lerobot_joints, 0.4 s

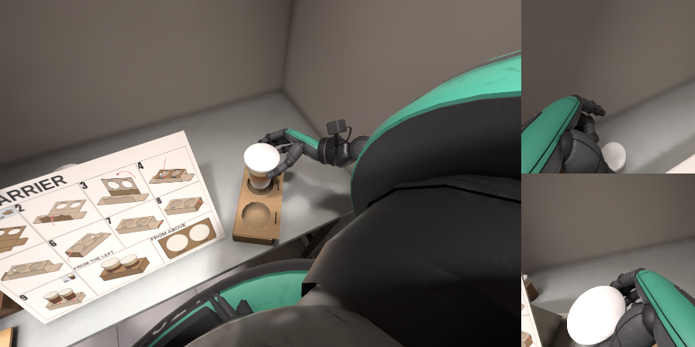R joints -41 17 29 132 78 -48 15, 331 -255 163, 26 79 -55, 95 -32 -1, 70, tips 13 3 125, 20 89 126, 3 87 126, -13 84 122, -27 84 111. L joints 41 45 -19 111 65 -78 28, 516 169 337, 1 -39 -92, -96 25 -11, 72, tips 16 13 123, 15 -105 124, 6 -43 74, -10 -40 66, -22 -39 60. Torso joints 329. Base. Head -36 54. Camera 79 -43 593, 44 -34 -83, -59 -81 3
{"right_j1.pos": -40.6, "right_j2.pos": 17.5, "right_j3.pos": 28.5, "right_j4.pos": 132.0, "right_j5.pos": 78.1, "right_j6.pos": -48.1, "right_j7.pos": 14.6, "right_grip.pos": 73, "right_thumb_x.pos": 13.5, "right_thumb_y.pos": 2.7, "right_thumb_z.pos": 124.6, "right_index_x.pos": 19.9, "right_index_y.pos": 89.1, "right_index_z.pos": 125.7, "right_middle_x.pos": 3.5, "right_middle_y.pos": 86.7, "right_middle_z.pos": 125.8, "right_ring_x.pos": -12.6, "right_ring_y.pos": 84.4, "right_ring_z.pos": 121.8, "right_little_x.pos": -26.5, "right_little_y.pos": 84.4, "right_little_z.pos": 110.5, "left_j1.pos": 40.8, "left_j2.pos": 44.7, "left_j3.pos": -18.6, "left_j4.pos": 111.1, "left_j5.pos": 65.0, "left_j6.pos": -77.6, "left_j7.pos": 27.6, "left_grip.pos": 75, "left_thumb_x.pos": 15.5, "left_thumb_y.pos": 12.6, "left_thumb_z.pos": 122.9, "left_index_x.pos": 15.4, "left_index_y.pos": -105.4, "left_index_z.pos": 123.7, "left_middle_x.pos": 6.3, "left_middle_y.pos": -43.3, "left_middle_z.pos": 74.0, "left_ring_x.pos": -10.0, "left_ring_y.pos": -40.5, "left_ring_z.pos": 65.9, "left_little_x.pos": -21.6, "left_little_y.pos": -39.0, "left_little_z.pos": 59.7, "t1.pos": 329.0, "forward.pos": 0.0, "left.pos": 0.0, "turn_left.pos": 0.0, "pan.pos": -36.0, "tilt.pos": 54.0}

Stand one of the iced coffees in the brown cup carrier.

{"right_j1.pos": -40.0, "right_j2.pos": 15.4, "right_j3.pos": 24.3, "right_j4.pos": 126.1, "right_j5.pos": 79.1, "right_j6.pos": -44.5, "right_j7.pos": 5.4, "right_grip.pos": 58, "right_thumb_x.pos": 17.5, "right_thumb_y.pos": 27.7, "right_thumb_z.pos": 123.6, "right_index_x.pos": 20.0, "right_index_y.pos": 72.3, "right_index_z.pos": 125.1, "right_middle_x.pos": 4.0, "right_middle_y.pos": 80.3, "right_middle_z.pos": 125.1, "right_ring_x.pos": -12.5, "right_ring_y.pos": 84.7, "right_ring_z.pos": 121.8, "right_little_x.pos": -27.3, "right_little_y.pos": 86.6, "right_little_z.pos": 109.3, "left_j1.pos": 40.8, "left_j2.pos": 44.7, "left_j3.pos": -18.6, "left_j4.pos": 111.2, "left_j5.pos": 65.1, "left_j6.pos": -77.6, "left_j7.pos": 27.6, "left_grip.pos": 75, "left_thumb_x.pos": 15.5, "left_thumb_y.pos": 12.7, "left_thumb_z.pos": 123.2, "left_index_x.pos": 15.3, "left_index_y.pos": -104.7, "left_index_z.pos": 123.5, "left_middle_x.pos": 6.3, "left_middle_y.pos": -43.3, "left_middle_z.pos": 74.1, "left_ring_x.pos": -10.0, "left_ring_y.pos": -40.6, "left_ring_z.pos": 65.1, "left_little_x.pos": -21.3, "left_little_y.pos": -39.0, "left_little_z.pos": 59.7, "t1.pos": 329.0, "forward.pos": 0.0, "left.pos": 0.0, "turn_left.pos": 0.0, "pan.pos": -36.0, "tilt.pos": 54.0}
